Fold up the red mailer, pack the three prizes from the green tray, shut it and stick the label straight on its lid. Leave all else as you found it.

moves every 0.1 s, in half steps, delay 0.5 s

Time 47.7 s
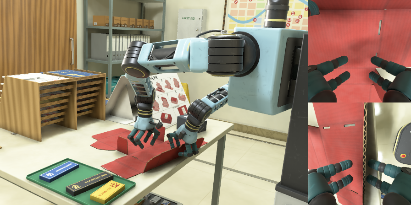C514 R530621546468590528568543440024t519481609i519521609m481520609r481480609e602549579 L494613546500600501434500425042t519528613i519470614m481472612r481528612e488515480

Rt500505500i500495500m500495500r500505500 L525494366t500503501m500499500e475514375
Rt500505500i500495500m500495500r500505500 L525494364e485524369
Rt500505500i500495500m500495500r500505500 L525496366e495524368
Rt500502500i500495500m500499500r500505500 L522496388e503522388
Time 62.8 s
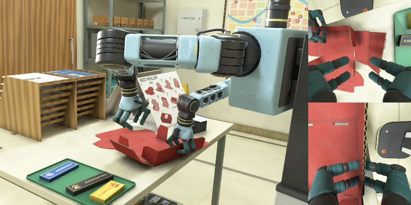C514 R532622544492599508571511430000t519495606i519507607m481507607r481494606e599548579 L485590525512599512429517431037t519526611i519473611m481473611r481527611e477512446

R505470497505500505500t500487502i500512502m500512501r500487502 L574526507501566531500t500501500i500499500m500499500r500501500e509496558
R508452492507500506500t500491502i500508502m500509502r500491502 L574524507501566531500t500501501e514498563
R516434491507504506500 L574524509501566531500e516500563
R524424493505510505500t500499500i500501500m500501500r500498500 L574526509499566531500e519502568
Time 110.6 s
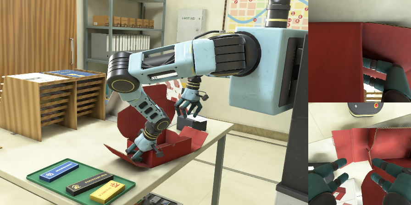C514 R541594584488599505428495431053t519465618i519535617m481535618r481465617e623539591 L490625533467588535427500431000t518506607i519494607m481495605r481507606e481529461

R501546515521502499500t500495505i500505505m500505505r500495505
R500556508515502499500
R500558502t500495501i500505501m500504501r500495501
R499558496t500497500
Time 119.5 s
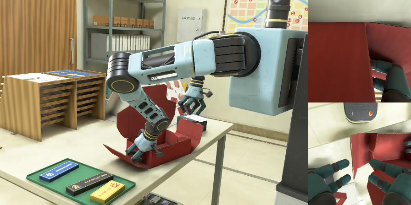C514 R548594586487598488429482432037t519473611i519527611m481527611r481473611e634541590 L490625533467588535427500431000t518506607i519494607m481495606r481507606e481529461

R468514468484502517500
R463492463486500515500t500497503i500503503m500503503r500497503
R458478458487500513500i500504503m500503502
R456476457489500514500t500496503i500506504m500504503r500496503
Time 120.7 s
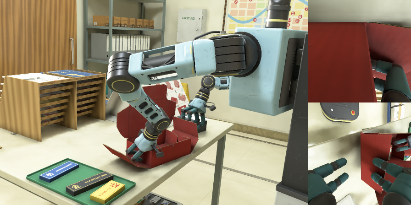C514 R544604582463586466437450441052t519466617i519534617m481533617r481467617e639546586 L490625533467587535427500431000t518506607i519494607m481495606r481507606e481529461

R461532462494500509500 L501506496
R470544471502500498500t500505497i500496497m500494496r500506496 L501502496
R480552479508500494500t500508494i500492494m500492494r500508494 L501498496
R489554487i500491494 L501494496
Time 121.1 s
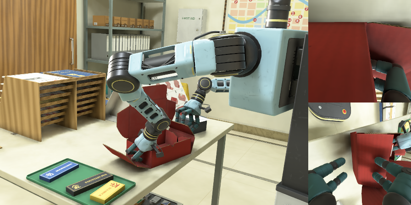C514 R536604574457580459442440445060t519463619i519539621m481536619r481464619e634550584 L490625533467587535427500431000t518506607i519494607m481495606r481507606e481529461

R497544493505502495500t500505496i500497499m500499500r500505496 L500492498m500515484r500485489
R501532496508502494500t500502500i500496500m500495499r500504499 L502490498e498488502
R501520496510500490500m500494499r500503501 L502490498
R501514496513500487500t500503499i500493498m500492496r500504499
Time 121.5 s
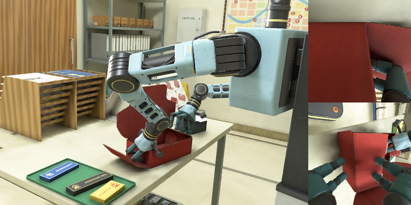C514 R529610568454577456444436447056t519466617i519538619m481534617r481466617e629554582 L490625533467588535427500431000t518506607i519494607m481494606r481507606e481529461

R499512496514500485500i500495497
R499510496514500485500m500497498
R499510496514500485500
R501508496514500485500
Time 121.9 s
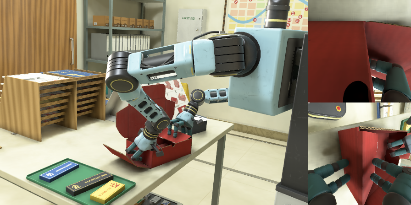C514 R528616567456580459442440445043t519472613i519532616m481529614r481473612e627556581 L490624533467588535427500431000t518506607i519494607m481494606r481507607e481527461

R501510496514500483500 Li500515487m500516483r500485487
R502510498516500483500
R502508500517500481500
R504508501519500482500
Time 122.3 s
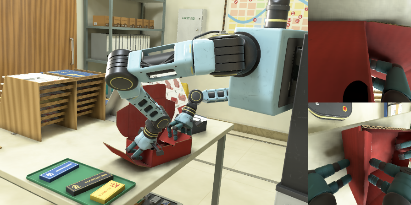C514 R529618567462586465438448441036t519474612i519526614m481524611r481476611e624555581 L490623533467588535427500431000t519506607i519494607m481494606r481507607e481527461

R504506501517500481500t500502498i500496496m500497498r500503498
R504506501517500481500t500503498i500495496m500496498
R506504501516500483500t500503497i500494495m500495497r500504497
R503502503516500483500t500506496i500493494m500493496r500507496
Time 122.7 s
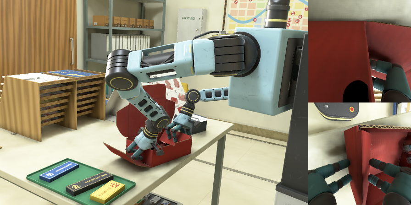C514 R529620567471592473433460437035t519475612i519526614m481524611r481476611e619554581 L490623533467588535427500431000t519506607i519494607m481494607r481507607e481527461

R505502503516500485500t500507497i500493494m500492497r500509496
R503500503514500485500i500494495m500493497
R506500501513500487500t500505498i500495497m500493497r500507497
R506498501513500487500i500495498m500493497r500507497
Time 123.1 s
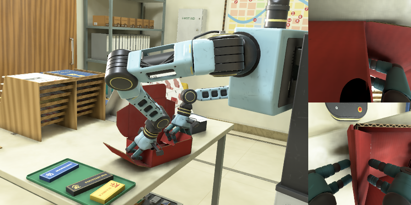C514 R529621568480596481430472434031t519476610i519524611m481523610r481477610e616554581 L490623533467588535427500431000t519506607i519494607m481494607r481507607e481527461

R506498501513500487500t500504498i500495498m500492497
R505498503513500487500t500504498r500507497
Ri500495497r500508495
R502500500506500493500t500505497i500495497m500493496
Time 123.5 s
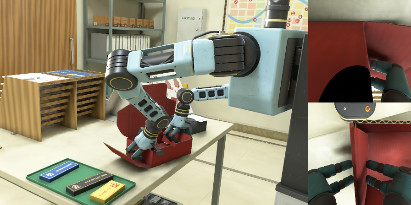C514 R530622569489599490428486432020t519481608i519518606m481518607r481482608e611553580 L490623533467588535427500431000t519506607i519494607m481494607r481507607e481527461

Ri500495497m500492496r500508495 Lt500490493i500515487m500516482r500484486
Ri500494497r500509495
Ri500494496m500492496r500509494
Rt500505497i500494496m500492495
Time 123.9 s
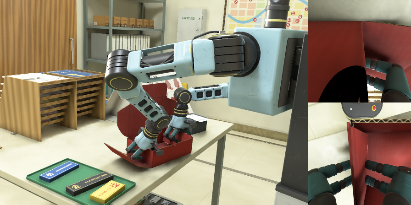C514 R531622570497600498428496431017t519483608i519516606m481516607r481483608e607552580 L490623533467587535427500431000t519506607i519493607m481494606r481507607e481527461

Ri500494495m500491495r500509494
Rt500505497i500493495r500509494
R504498499m500490495r500510494
Rt500505496i500492494m500490494r500510493
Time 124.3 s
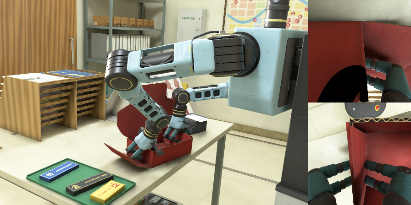C514 R531622570499600499428499431015t519484607i519515605m481515607r481485607e607552580 L490623533467587535427500431000t519506608i519493607m481494606r481507607e481527461

hold
Rt500505496m500490493r500510493
Rt500506496i500492493m500489493r500511493
Ri500491492m500489492r500511492
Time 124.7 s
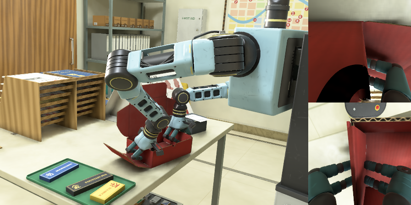C514 R531622570499600499427499431013t519485607i519514605m481515606r481485606e607552580 L490623533467587535427500431000t519506608i519493607m481494606r481507607e481527461

Rr500511492
Rt500506495i500490492m500488491r500511492
hold
hold
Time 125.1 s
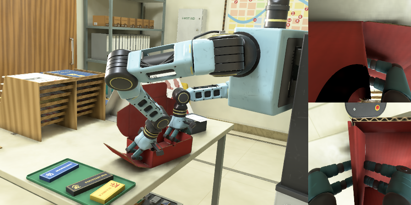C514 R531622570499600499427499431012t519485606i519513605m481514606r481486606e607552580 L490623533467587535427500431000t519506608i519493607m481494606r481507607e481527461

hold
R502510498t500504496i500492493m500490493r500509494
R502520498500500500500t500501498i500496496m500494496r500505497
R502528498500500498500t500500499i500499498m500497498r500502500
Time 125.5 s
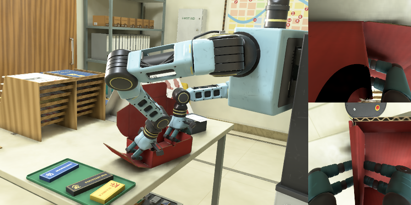C514 R531622570499600499427499431010t519486606i519513605m481513606r481487605e607552580 L490623533467587535427500431000t519506608i519493607m481494606r481507607e481527461

R503530497t500499500i500500499m500499499r500501500
R503526497t500499501i500502501m500500499r500500501 L500498500
Ri500503502m500502501r500499501 Lt500491494i500515488m500516481r500484485
Rt500499501i500503502m500502502r500499501
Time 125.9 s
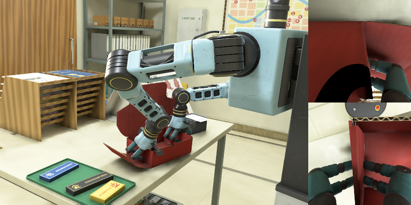C514 R531623570499600499427499431010t519486606i519512605m481513606r481487605e607553579 L490623533467587535427500431000t519506608i519493607m481494606r481507607e481527461

Rm500502502
Rt500499500i500502501m500501502
Rr500500501
Rt500501499i500499500m500498500r500502500
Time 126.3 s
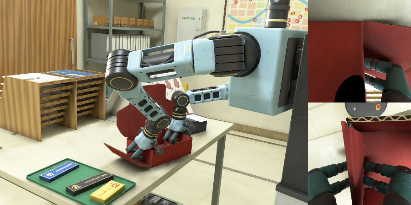C514 R531626570499600500427499431013t519484607i519513603m481513605r481485606e606553578 L490623533467588535427500431000t519506607i519493607m481494607r481507607e481527461

Rt500504498i500494497m500494497r500506497
R504502499t500506496i500492495m500491495r500509494
Rt500505497
Rt500507497i500492495m500490495r500510495
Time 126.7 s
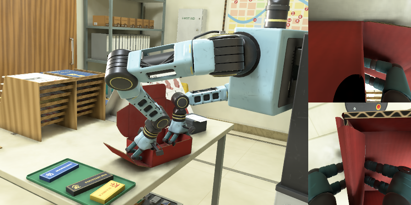C514 R531627570500600500427500431017t519483608i519516605m481516607r481484607e606554578 L490623533467588535427500431000t519506608i519493607m481494607r481507607e481527461

Ri500493496m500491496r500510496
hold
Lm500516480r500484484
R500500498500500500500t500504498i500494496r500508496
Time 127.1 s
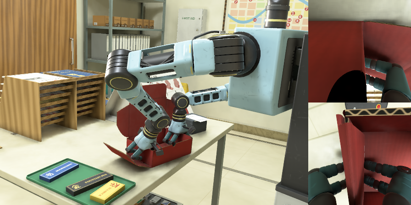C514 R531627570500600500427500431012t519485606i519513604m481513606r481486606e606554578 L490623533467588535427500431000t519506608i519493607m481494607r481507607e481527461

Rt500502499i500496498m500495497r500505498
R500502498502500498500t500501500i500498499m500497498r500503499
R500506498t500500501i500499500m500498499r500502500
R502512498502500498500i500500499m500499499r500501500
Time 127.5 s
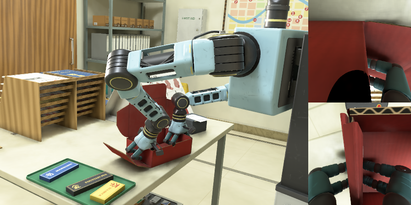C514 R532627570500600500427500431008t519487606i519512604m481512607r481488606e606554578 L490623533467588535427500431000t519506608i519493607m481494607r481507607e481527461

R502516498i500501500r500501500
R502520498t500499500
R502522498500500498500i500501501m500500501r500501500
R502524498503500497500
R504526499503500495500i500502502m500500501r500501499
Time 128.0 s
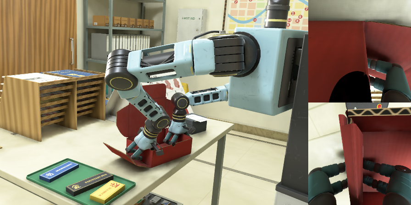C514 R531627570500600501427501431009t519486607i519512605m481513607r481487607e605554578 L490623533467588535427500431000t519506608i519493607m481494607r481507607e481527461

R504526499503500495500
R504524499503500495500
hold
Rr500502500
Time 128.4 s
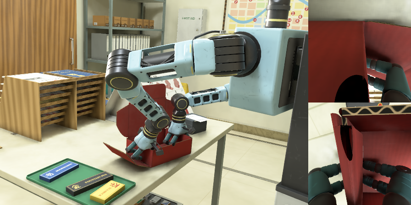C514 R531628570501600502427501431011t519485607i519513605m481513606r481486607e605554577 L490623533467588535427500431000t519506608i519493607m481494607r481507607e481527461

hold
hold
hold
hold
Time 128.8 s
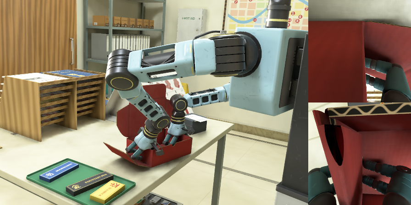C514 R531629570503600504427505431013t519484608i519514605m481512606r481485607e603554576 L490623533467588535427500431000t519506608i519493607m481494607r481507607e481527461

hold
R506512501498500502500
R506502501495500503500e508496508
R504494501492500506500
R504488499492500506500
R504488499492500506500
hold
R502494498m500499499
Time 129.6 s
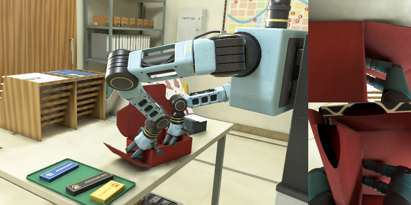C514 R531629570504600505428506431013t519484608i519514605m481512606r481485607e603554576 L490623533467588535427500431000t519506608i519493607m481494606r481507607e481527461

hold
Rm500498498
hold
Rt500504498i500497499m500495496r500507496
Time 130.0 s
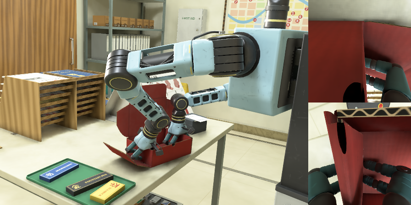C514 R531628570501600502427502431015t519484608i519515606m481513608r481484609e605554578 L489623533467588535427500431000t519506608i519493608m481494606r481506607e481527461

Rt500507496i500492496m500491493r500512492
Rt500508495i500491494m500489492r500513490
Rt500508495i500491495m500490494r500514490
Rt500508496m500492496
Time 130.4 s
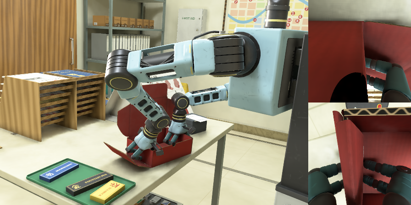C514 R531627570500600501428501431015t519484608i519515606m481514608r481484609e605553578 L490623533467588535427500431000t519506608i519493608m481494606r481506607e481527461

Ri500495499r500513491
Rr500513490
Rt500507495i500495497
Rt500506496i500496498r500511491
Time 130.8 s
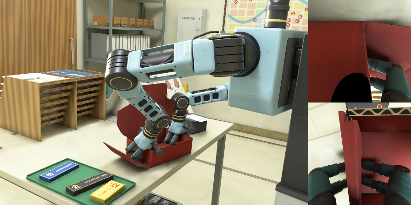C514 R532627570501600501428501431005t519487607i519509603m481508604r481488608e605553578 L489623533467588535427500431000t519506608i519494608m481494606r481506607e481527461

R500502498t500505497i500498499m500495497r500509493
R500506498497500503500t500504498i500499500m500496498r500508494
R500510498i500500501m500497499r500507494
R502514498t500503498i500501501m500498499
R502518498r500506495
R502522498t500502499
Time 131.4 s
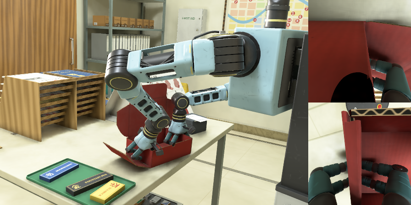C514 R532627570500600501428501431004t519488608i519508605m481508605r481488608e605553578 L489623533467588535427500431000t519506608i519494608m481494606r481506607e481527461

R502524498502502498500m500498499
R502526498503502497500r500504497
R502528498505502495500m500499500
R502528498505500495500
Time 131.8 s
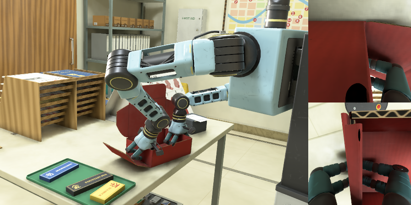C514 R531628570499600499428499431005t519488608i519510605m481509606r481488608e606554578 L490623533467588535427500431000t519506608i519494608m481494606r481507607e481527461

hold
hold
R503526497
hold
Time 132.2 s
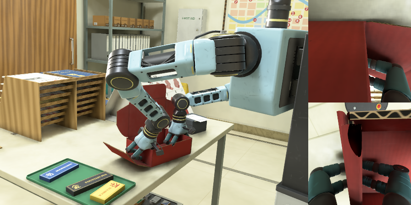C514 R531629570500600500427500431005t519488607i519510606m481509606r481489607e605554577 L490623533467588535427500431000t519506608i519494608m481494606r481506607e481527461

hold
R503520497t500503499i500499499m500497499r500505498 L500496502t500493496i500511492m500513486r500487488
R503512497503502497500i500498499m500496499 L500494502t500498499i500504498m500505496r500495497
R503506497t500501499i500499499m500499499r500502499 L500490502t500501500i500499500m500499500r500501500
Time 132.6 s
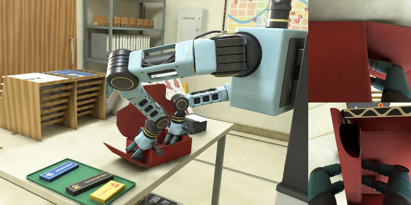C514 R531629570501600502428502431005t519488607i519510606m481510606r481489607e604554577 L490623533467588535427500431000t519506608i519494608m481494606r481507607e481527461

R503500497503500497500t500499500i500501500m500501500r500499500 L500488500
R503496497503500497500t500497500i500502500m500502500r500497500 L500480500t500502499i500498499m500498499r500502499
R503492497t500499500i500501500m500501500r500499500 L500468498t500500499i500500499m500500499r500500499
R501488496t500498500i500502500m500502500r500498500 L497448493498500498500t500508499i500493499m500493499r500507499
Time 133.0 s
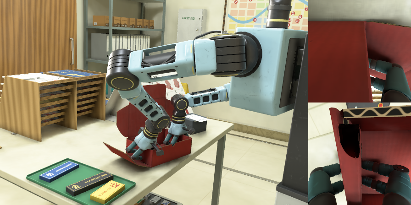C514 R531629570501600502428502431005t519488607i519510606m481510606r481489607e604554577 L490623533467588535427500431000t519506608i519493608m481494606r481507607e481527461

R501486496502500498500t500494500i500506500m500507500r500494500 L493432486494502490500t500508500i500492500m500492500r500508500
R499486496502500498500t500493501i500508502m500509502r500492501 L481432477486502478500t500511500i500489500m500489501r500511501
R497490495502500498500t500494501i500508502 L469440466479502466500t500506501i500493501m500493502r500506502
R497492495502500498500t500495501i500507502m500507502r500494501 L458450458473502457500t500506501i500493501m500493502r500506502
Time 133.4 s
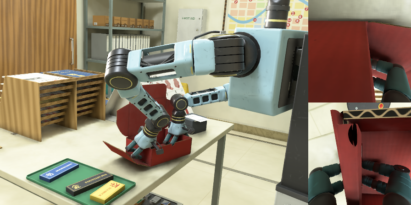C514 R531628570502600502427503431008t519487607i519511606m481511606r481487607e604554577 L490622533467588535427500431001t519508609i519491609m481492608r481509608e480526460

R497494495t500495502i500507503m500506503r500495502 L455454455470502452500t500505501i500494501m500494501r500506501
R497494493m500505502 L455456455470504450500m500495501
R497494493500500498500t500496502i500505502m500504502r500496502 L458458458472504453500
R497494493i500503502m500503502r500497502 L472470471481502465500t500501500
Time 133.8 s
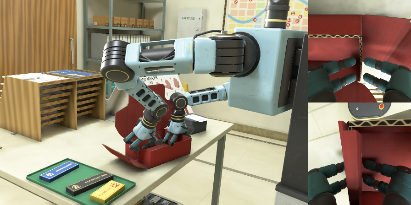C514 R531626569504600504427505431021t519480608i519517607m481518607r481481608e603553577 L488611531473591532427502432020t519518608i519482608m481483608r481518608e478517454

R497494495t500497503i500504503m500504503r500496503 L485482484488502479500
R497494495502500498500t500498502
R497494495t500495504i500506505m500506505r500494505
R497492495
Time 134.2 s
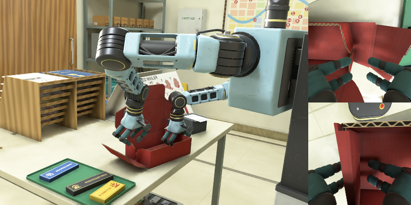C514 R530625569504600505427506431033t519475610i519524610m481524610r481476610e602553577 L481604523498599516427510432031t519524609i519476609m481476609r481524609e477511447

R497492495t500492506i500508506m500508506r500492506
R495494495
R495496493t500495504i500505504m500505504r500495504
R497500495500500498500
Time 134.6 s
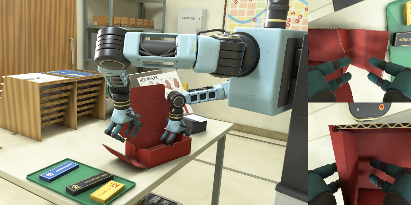C514 R530625568505600505427507432040t519472612i519528612m481528612r481472612e601553577 L478601520510599510428514432033t519525609i519476609m481476609r481525609e477511446

R499506496t500499501
R500514498
R502520498
R502516498
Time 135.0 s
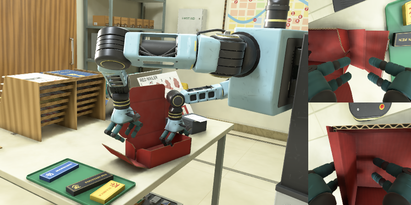C514 R529623567506600506428508432056t519463619i519536619m481536619r481464619e599552576 L478601520510599509428514432033t519525609i519475609m481476609r481525609e477511446

R504514501502500500500
Rm500502501
Ri500502501
Ri500503502m500503502
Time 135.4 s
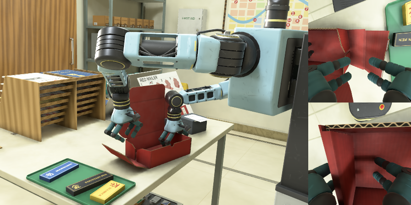C514 R528625566507600506428509431059t519462620i519538620m481538620r481462620e598553575 L478601520510599509428514432033t519525609i519475609m481476609r481525609e477511446

hold
hold
Ri500503503m500504502
L503500503
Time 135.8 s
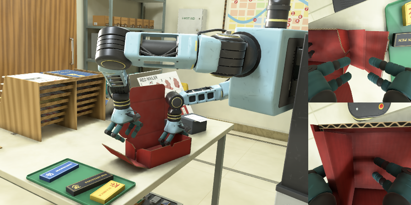C514 R528625566505600505428507431058t519462620i519537619m481536619r481462620e599553575 L478601520510599509428514432033t519525609i519475609m481476609r481525609e477511447

Ri500504503m500504502 Le501494504
hold
Rm500505502
hold
Ri500504503m500505502
hold
